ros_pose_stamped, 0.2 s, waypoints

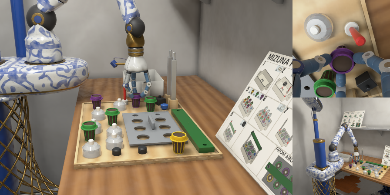R 416 -135 65, 2 -1 -100, 80 60 1, 37, tips 0 -27 146, 26 16 146, -19 10 147. Base. Camera 278 -1319 394, 14 95 -28, 99 -15 0
pose: {position: {x: 0.4162, y: -0.1347, z: 0.0649}, orientation: {x: 0.446, y: 0.895, z: 0.000, w: 0.010}}
gripper: {position: 0.0369}
thumb: {thumb_x: 0.0000, thumb_y: -0.0268, thumb_z: 0.1460}
index: {index_x: 0.0265, index_y: 0.0156, index_z: 0.1463}
middle: {middle_x: -0.0193, middle_y: 0.0103, middle_z: 0.1465}
base: {forward: 0.0000, left: 0.0000, turn_left: 0.000}

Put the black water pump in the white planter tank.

pose: {position: {x: 0.4163, y: -0.1347, z: 0.0662}, orientation: {x: 0.446, y: 0.895, z: 0.000, w: 0.010}}
gripper: {position: 0.0407}
thumb: {thumb_x: 0.0000, thumb_y: -0.0292, thumb_z: 0.1460}
index: {index_x: 0.0284, index_y: 0.0166, index_z: 0.1463}
middle: {middle_x: -0.0218, middle_y: 0.0119, middle_z: 0.1465}
